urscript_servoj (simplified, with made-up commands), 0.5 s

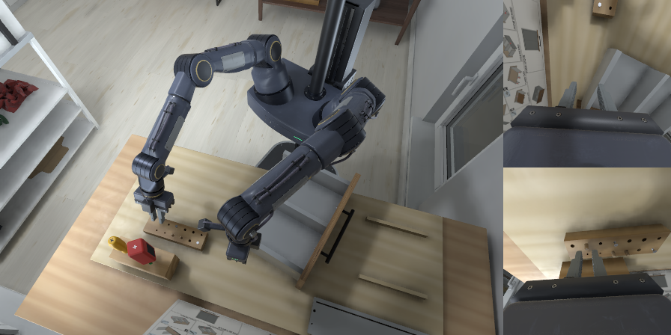R joints -4 70 4 43 -23 51 -7, 738 -125 76, 32 11 -94, -34 94 0, 18. L joints -4 61 10 35 -29 88 -56, 664 185 197, 0 1 -100, -92 -40 0, 40. Torso joints 560. Base. Camera 813 342 988, -39 -32 -86, -61 79 -2
right: servoj([-0.0636, 1.2153, 0.0740, 0.7494, -0.4052, 0.8959, -0.1150])
right: rq_move(213)
left: servoj([-0.0622, 1.0614, 0.1794, 0.6107, -0.5129, 1.5414, -0.9764])
left: rq_move(163)
set_torso([0.560])
set_base([0.000, 0.000, 0.0000])

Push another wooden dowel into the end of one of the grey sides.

right: servoj([-0.0545, 1.2424, 0.0693, 0.7548, -0.4074, 0.8614, -0.1140])
set_base([0.000, 0.000, 0.0004])
